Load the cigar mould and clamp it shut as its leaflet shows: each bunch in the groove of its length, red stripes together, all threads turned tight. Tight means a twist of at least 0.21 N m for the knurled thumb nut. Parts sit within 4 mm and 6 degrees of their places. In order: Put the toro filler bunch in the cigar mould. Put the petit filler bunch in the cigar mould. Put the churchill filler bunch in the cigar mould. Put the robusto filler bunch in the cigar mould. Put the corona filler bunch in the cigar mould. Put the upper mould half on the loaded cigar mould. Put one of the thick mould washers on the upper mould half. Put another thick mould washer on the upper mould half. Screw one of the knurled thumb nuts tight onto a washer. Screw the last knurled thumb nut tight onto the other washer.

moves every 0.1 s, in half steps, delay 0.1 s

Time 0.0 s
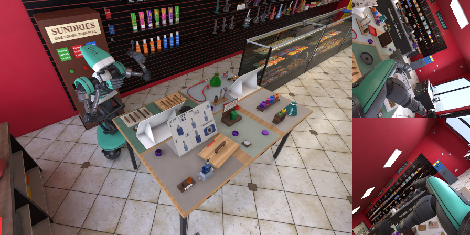C539 R388668577595488530523460411096t515488623i521606624m504606625r487607622l472604602e300759565 L409653649499486401402483504096t515512623i521394624m504394625r487393622l472396602e410733720

hold
R498494502e506500506 L498494502
R496484502e513498521 L496484502e496488498
R496470504e516490535 L496472504e490478495
R496458504498500498500e511478543 L496460504498500498500e484470497
R496450502e509466541 L496450504e484460499
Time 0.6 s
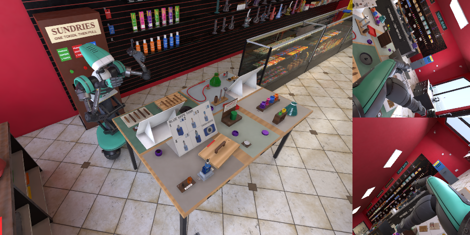C539 R388664578595488530523460411096t515488623i521606624m504606625r487607622l472604602e302758569 L409649649499486401402483504096t515512623i521394624m504394625r487393622l472396602e410731719

R496444502e513458537 L496444502e486450497
R498446500e512456533 L498446500e486450495
R500454500e504458530 L500454500e484458499
R502458500e498460528 L500458500e484462501
R500458500e498458526 L500458500e484462499
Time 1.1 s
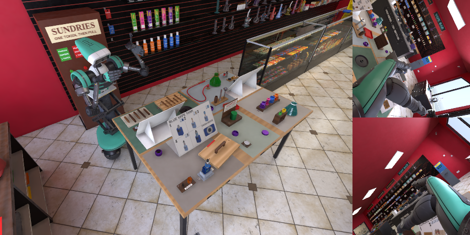C539 R387651578594487530523459412096t515488623i521606624m504606625r487607622l472604602e305748578 L408635650498486401401484504096t515512623i521394624m504394625r487393622l472396602e406719719

R500458500e496460524 L500460500e484462499
R500458500e496458524 L500458500e486462499
R502460500e494458524 L500460500e484462501
R500456500e496456524 L500456500e486458499
R500456498e498456522 L502456500e486458499
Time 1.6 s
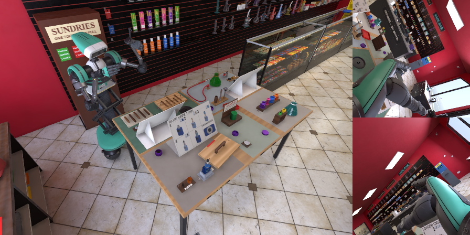C539 R387640578594487530523459412096t515488623i521606624m504606625r487607622l472604602e304737584 L408624650499485401401484504096t515512623i521394624m504394625r487393622l472396602e402709719

R500458498e498456522 L502456498e488458497
R502462498e499458520 L502460498e488462497
R502462500e499460520 L500462498e488464497
R502462500e501460520 L500464498502500502500e488464495
R500460500e500458522 L502462500e488462493
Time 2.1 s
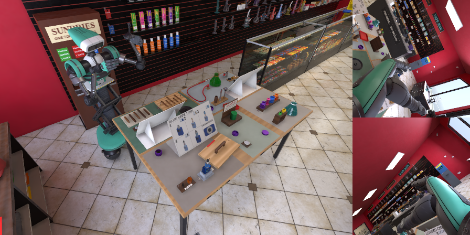C539 R388629578594487530523459412096t515488623i521606624m504606625r487607622l472604602e304726589 L408614649498485401401484504096t515512623i521394624m504394625r487393622l472396602e399700718

R500460498502500502500e502458524 L502460500e488462493
R502466498e500460526 L502464498e486468493
R502474498e496468528 L502472498e484476493
R502486498e500482526 L502486498e489490491
R502498498e503496518 Le495498492
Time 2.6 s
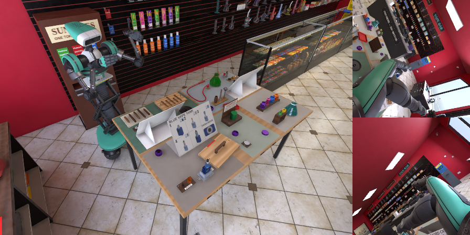C539 R388621578595488530523460411096t515488623i521606624m504606625r487607622l472604602e304716595 L409605649499486401402483504096t515512623i521394624m504394625r487393622l472396602e395691716

hold
hold
hold
hold
B500501500
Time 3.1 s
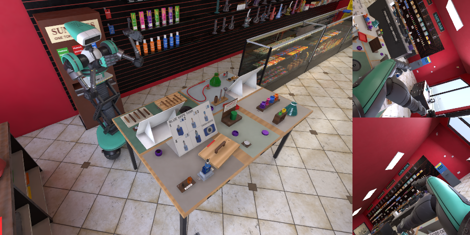C539 R388621577595488530523460411096t515488623i521606624m504606625r487607622l472604602e304715597 L409605649499486401402483504096t515512623i521394624m504394625r487393622l472396602e395691715

B502506498
B505513496
B508522493
B511529491
B514536488
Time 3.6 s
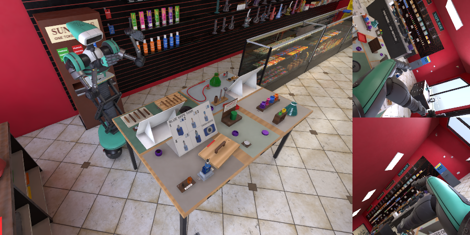C539 R391621579595488529522461411096t515488623i521606624m504606625r487607622l472604602e308715600 L413605650497486401402483505096t515512623i521394624m504394625r487393622l472396602e399691717

B517542486
B519549484
B521554482
B523559481
B525563480
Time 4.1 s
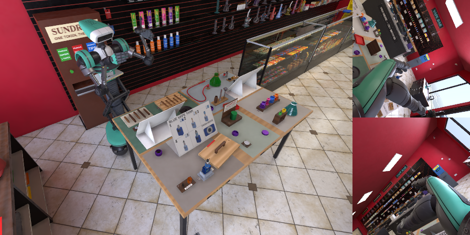C539 R408621588596488524517460410096t515488623i521606624m504606625r487607622l472604602e324715613 L434605658492486401402483511096t515512623i521394624m504394625r487393622l472396602e421691725

B527567479
B527569478
B528570477
B528570477
B528570477
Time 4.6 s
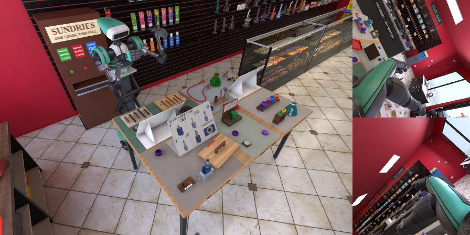C539 R433621600598488516510460409096t515488623i521606624m504606625r487607622l472604602e350715630 L464605668484486402403483518096t515512623i521394624m504394625r487393622l472396602e456691735

L500500498 B527569478
B526567478
B525564479
B524560481
B522555482
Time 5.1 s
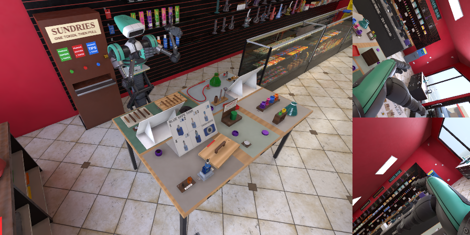C539 R458621610599488508503460408096t515488623i521606624m504606625r487607622l472604602e377715646 L494605675477486404405483526096t515512623i521394624m504394625r487393622l472396602e491691742

B519550484
B517544486
B515537488
B512530490
B508523493
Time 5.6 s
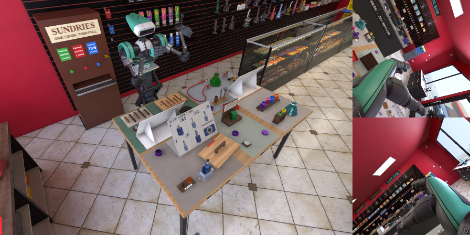C539 R475621615599488503498460408096t515488623i521606624m504606625r487607622l472604602e398715656 L515605678472486405406483531096t515512623i521394624m504394625r487393622l472396602e516691745

B506515495
B503507497
hold
hold
hold
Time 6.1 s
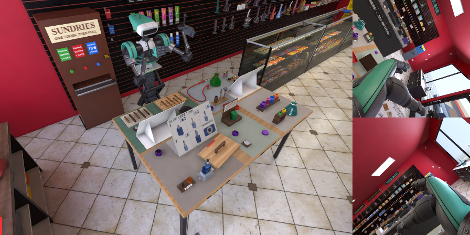C539 R478621615599488502497460408096t515488623i521606624m504606625r487607622l472604602e403715658 L519605678470486406407483532096t515512623i521394624m504394625r487393622l472396602e524691746

hold
hold
hold
Ri498500500m500487500r500495501
Ri496500500m500461491r500472499l501485506
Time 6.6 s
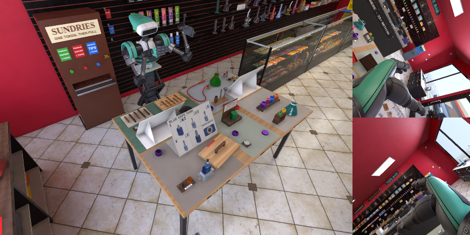C539 R478621616599488502497460408096t515488623i521606624m504606625r487607622l472604602e403715658 L519605678471486405407483532096t515512623i521394624m504394625r487393622l472396602e524691746

Ri495500500m501443468r501440477l505454502
Rm502452453r502441452l507436478
Ri498500500m502476459r504464447l506451454
Rm501494478r502491466l504479458
Rl501499476
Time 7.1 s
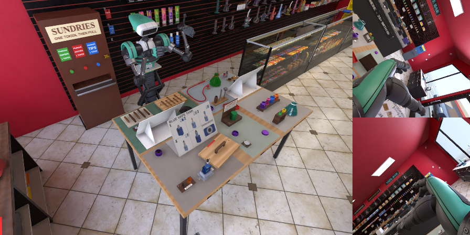C539 R478621615599488502497460408071t515488623i516604624m506544578r490540573l478537574e403715658 L519605678470486405407483532096t515512623i521394624m504394625r487393622l472396602e524691746

Rl501501495
R500502498r500500499l501500498
R499516492504502504500l500500498
R498548476511504513500l500500498e474510496
R493588455521508522500l500501499e450518492
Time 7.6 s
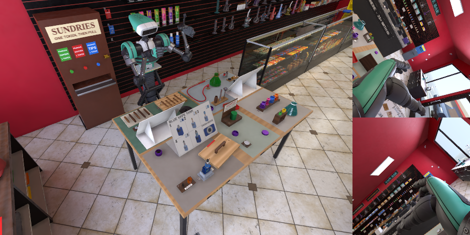C539 R478623614599490501497462408072t515488623i516605624m506544575r490540567l479538560e403716658 L519605678470486405407483532096t515512623i521394624m504394625r487393622l472396602e524691746

R485630435530512530500e426524493
R469668424539516539500e408526495
R446698418545522547500e388522496
R419718422548528554500e374514497
R389724430550534556500e364502498
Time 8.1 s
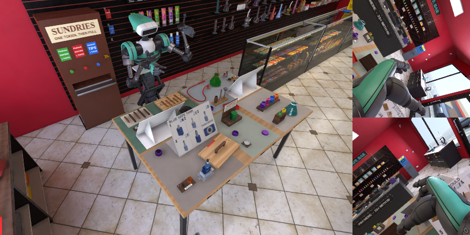C539 R470665596597523489491491401072t515488623i516605624m506544575r490540567l479539560e383721658 L519605678470486405407483532096t515512623i521394624m504394625r487393622l472396602e524691746

R360720442550542558500e360486502
R337702456548546560500e361470502
R322674471542548559500e372454501
R317644485534548559500e386444498
R324608493526546556500e402438495
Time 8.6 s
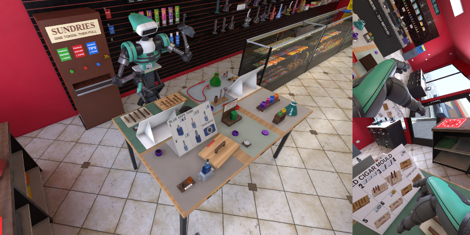C539 R430718584566572477451517414072t515488623i516605624m506544575r490540567l479539560e348717659 L518605678470486405407483532096t515512623i521394624m504394625r487393622l472396602e524691746

R342576501519542549500e420436492
R367550505511536543500e440442492
R395530505506530534500e457452491
R425514505504520524500e472464492
R458506503503512516500e486478493
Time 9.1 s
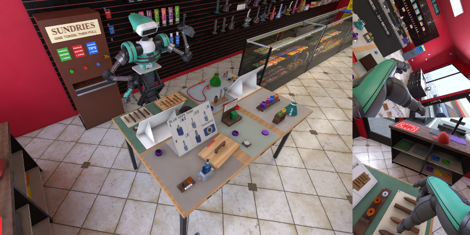C539 R393734584527592471422503437072t515488623i516605624m506544575r490540567l479539560e328703659 L518605678470486405407483532096t515512623i521394624m504394625r487393622l472396602e524691746

R484502501
R498500500
hold
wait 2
R500504500t500503501i500498501
R500512500t500508501i500492501
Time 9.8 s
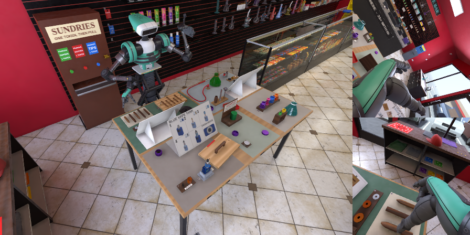C539 R389735585521593471420500440072t515488623i516605624m506544575r490540567l479539560e326700658 L519605678470486405407483532096t515512623i521394624m504394625r487393622l472396602e524691746

R500522500t500511501i500489501
R500530500t500511501i500488501
R498534502t500512500i500487500
R498538502t500512500i500487500
R498538500t500511500i500488500
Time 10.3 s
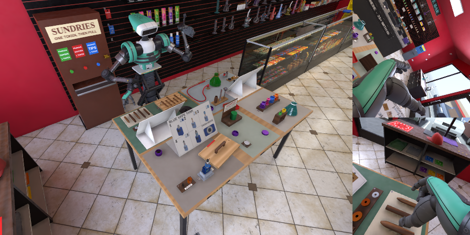C539 R389740585521593472420500440053t515500625i516593625m506544575r490540567l479539560e327702660 L519605678470486405407483532096t515512623i521394624m504394625r487393622l472396602e524691746

R500540502t500511500i500488500
R498538502t500511500i500488500e500504506
R498538502t500510500i500488500
R498538500t500509500i500495500
R500538500t500505500i499498500
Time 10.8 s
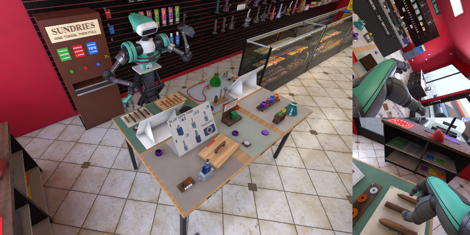C539 R389751585521593472420500440024t515518625i516571625m506544575r490540567l479539560e327704662 L519605678470486405407483532096t515512623i521394624m504394625r487393622l472396602e524691746

R500538500t500507498i500491498m500500498r500500499l500500499
R498538500t500501500i499498500m500500499
R498538502t500505499i500495499
R498534502t501513497i502489497m500500498r500501498l501500498
R500524500t500501500i500501500m500500501r500500501l501500500
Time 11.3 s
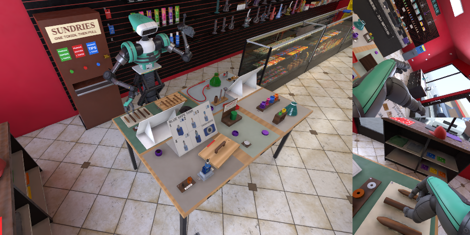C539 R389761585521593472420500439014t515525624i515565625m506544573r490540566l478539559e329707664 L519605678470486405407483532096t515512623i521394624m504394625r487393622l472396602e524691746

R500516500i499505501r500500501
Rt499493502
hold
hold
hold
R500506500
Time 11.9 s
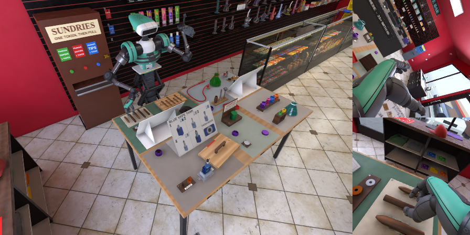C539 R388765585521593471420500440014t515526624i515567625m506544574r490540566l479539559e330708664 L518605678470486405407483532096t515512623i521394624m504394625r487393622l472396602e524691746

R500516502e500500498
R500528502
R500536502
R502530502
R502520502t500504500i500498500
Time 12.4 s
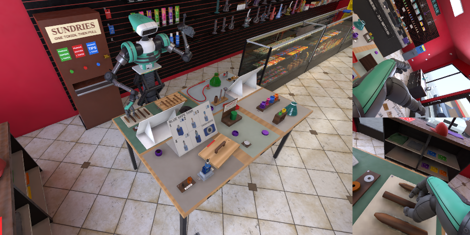C539 R388771585521593472420500440014t515526624i515567625m506544574r490540566l479539559e331710665 L518605678470486405407483532096t515512623i521394624m504394625r487393622l472396602e524691746

R500510500t500506500i500496500
Rt500506500i500496500
Rt500505500i500496500
R500500500t500504500i500496500
Rt500501500i500499500
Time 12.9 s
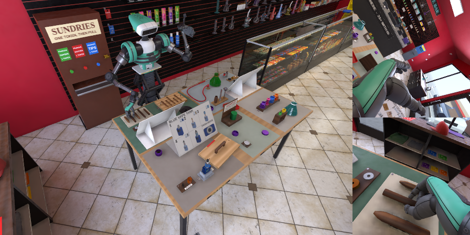C539 R389773585522593471420500440006t515532625i515563626m506544574r490540566l479539559e332711665 L518605678470486405407483532096t515512623i521394624m504394625r487393622l472396602e524691746

Rt500502499i500497499m500500498r500500499l500500499
R500498500t500504499i500495499m500500497r500501498l500500498
R500488500r500500497
R500470500i500496499m500500498r500501498
R502446502500498500500r500500498
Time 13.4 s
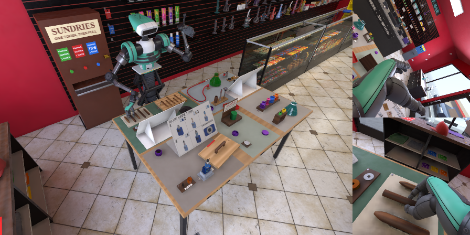C539 R389772585521593471420500440006t515532625i515562626m506544572r490540564l479539557e331711665 L519605678470486405407483532096t515512623i521394624m504394625r487393622l472396602e524691746

R508430505500494500500m500500499l500501499e479472488
R523432516500480500500e475466488
R544448531500462500500e471462492
R569472551500440500500e470462494
R590488563500424498500e473460490
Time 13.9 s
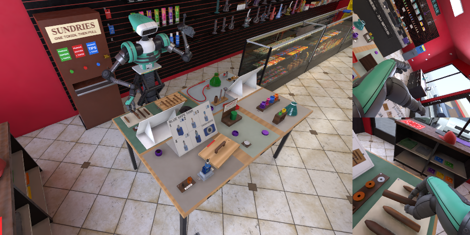C539 R395757590526593476433499426006t515532625i515562625m506544571r490541562l478540556e326704663 L518605678470486405407483532096t515512623i521394624m504394625r487393622l472396602e524691746

R599498571502416498500e481462485
R603498572502412498500e491466479
R605498574500412500500e502474474
R605498572500412498500
R607500572500412498500
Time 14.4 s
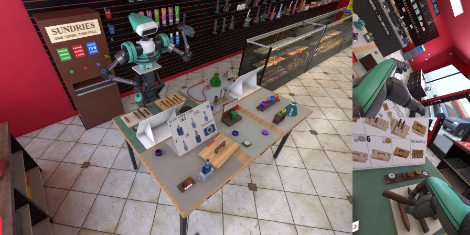C539 R421756609535594500501500400006t515532625i515562625m506544571r490541562l478540556e323696659 L518605678471486405407483532096t515512623i521394624m504394625r487393622l472396602e524691746

R607500572502412498500
R607498572502412498500
R607498570500410498500
R609498572500410496500
R611498572502412496500
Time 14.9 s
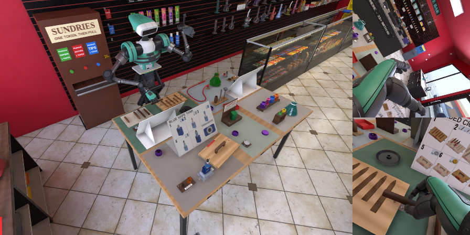C539 R448757628524594525571500430006t515532625i515562625m506544571r490541562l478540556e333699650 L518605678471486405407483532096t515512623i521394624m504394625r487393622l472396602e524691746

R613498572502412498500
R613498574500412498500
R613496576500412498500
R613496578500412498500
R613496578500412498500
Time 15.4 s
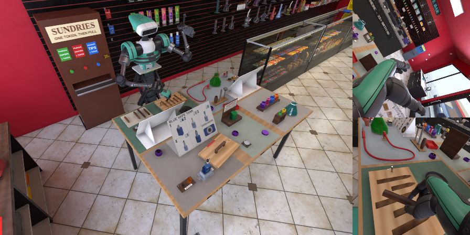C539 R475757647500593536600500499006t515532625i515562625m506544571r490541562l478540556e364708642 L518605678471486405407483532096t515512623i521394624m504394625r487393622l472396602e524691746

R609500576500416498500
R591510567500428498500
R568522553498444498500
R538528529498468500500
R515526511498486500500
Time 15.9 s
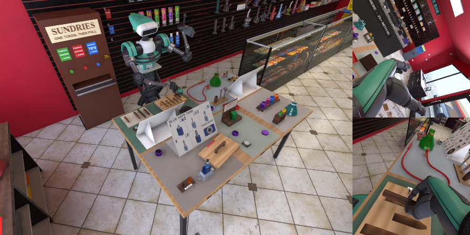C539 R498759663479593530581500559006t515532625i515562625m506544571r490541562l478540556e406705648 L519605678471486405407483532096t515512623i521394624m504394625r487393622l472396602e524691746

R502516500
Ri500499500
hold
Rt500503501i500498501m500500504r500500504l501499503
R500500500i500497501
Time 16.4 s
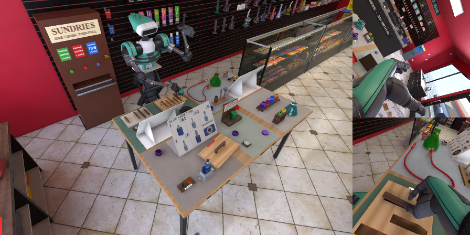C539 R498762663478593528579500561000t515536624i516559625m506544571r490541562l478540556e412704651 L518605678470486405407483532096t515512623i521394624m504394625r487393622l472396602e524691746

Rt500504500i500496500
Rt500502500r500500501l500500501
R498500502t500492500i499506500
R498500506t500487500i499512500
R493502510
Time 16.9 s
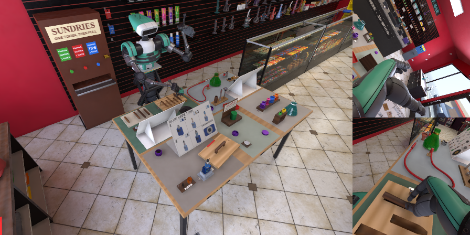C539 R498762664478593528579500561000t515536625i516558625m506544575r490540566l479539560e411704651 L519605678470486405407483532096t515512623i521394624m504394625r487393622l472396602e524691746

R491504515
R489506517
R489510515
R493512510
R498514506
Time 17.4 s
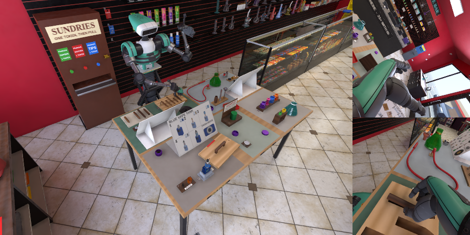C539 R496764667478593528579500561014t515527625i515567625m506544575r490540566l479539560e408706651 L519605678470486405407483532096t515512623i521394624m504394625r487393622l472396602e524691746

R500518502
R500518502
R500514500
R498510500
hold
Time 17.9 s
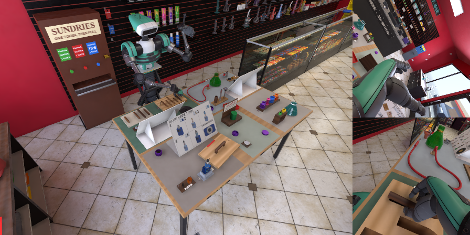C539 R496768667478593528579500561014t515527625i515567625m506544575r490540566l479539560e409707653 L519605678470486405407483532096t515512623i521394624m504394625r487393622l472396602e524691746

hold
Rt500502500i500499500
Rt500506500i500495500
hold
Rt500505500i500495500
Rt500504500i501495500
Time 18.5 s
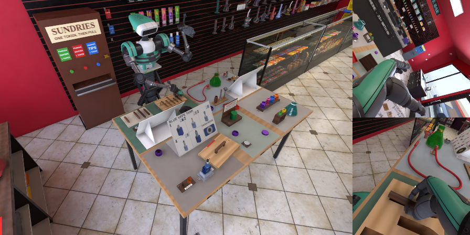C539 R496769668478593528579500561007t515532625i515563626m506544575r490540566l479539560e409708653 L519605678470486405407483532096t515512623i521394624m504394625r487393622l472396602e524691746

Rt500502499i500497499m500500499r500500499l500500499
R500500500m500500498r500500498
Rt500503499i500497499l500500498
Rm500500498r500500498
R502500498i500498500
R502500496
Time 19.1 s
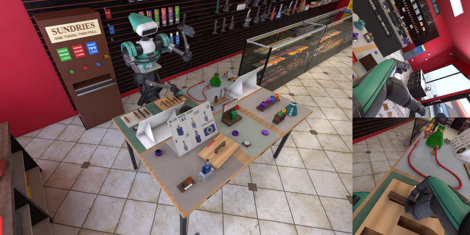C539 R496769667478593528579500561004t515533624i515561625m506544573r490540564l478539558e409708653 L519605678470486405407483532096t515512623i521394624m504394625r487393622l472396602e524691746

R502500496
R502500496
R504500496
R504500496
hold
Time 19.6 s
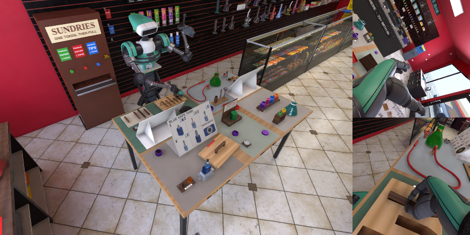C539 R497769666478593528579500561004t516533624i515561626m506544572r490540564l478539558e410707653 L519605678470486405407483532096t515512623i521394624m504394625r487393622l472396602e524691746

R502500498m500500499
Rt500499500i500501500m500499500
Rt500498500i500502500m500500501r500500501
Rt500497500i500503500
Rt500497500i499503500
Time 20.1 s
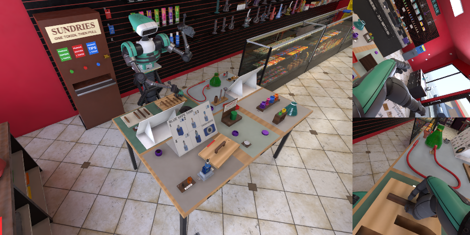C539 R497769666478593528579500561003t515534624i516560625m507544572r490540564l478539558e411707653 L519605678470486405407483532096t515512623i521394624m504394625r487393622l472396602e524691746

Rt500493500i499507500m500500501r500500501l500500501
hold
Rr500500501l500500502
Rm500500501r500500501
hold
